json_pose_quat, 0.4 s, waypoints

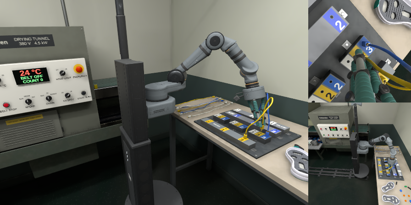R 490 -376 943, 1 -37 -93, 1 -93 37, 17. Base. Camera -355 -874 1385, 39 86 -34, 90 -43 -5
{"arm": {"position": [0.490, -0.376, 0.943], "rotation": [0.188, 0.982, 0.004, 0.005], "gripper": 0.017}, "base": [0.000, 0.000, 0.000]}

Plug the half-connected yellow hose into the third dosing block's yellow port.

{"arm": {"position": [0.490, -0.375, 0.924], "rotation": [0.191, 0.982, 0.003, 0.009], "gripper": 0.000}}
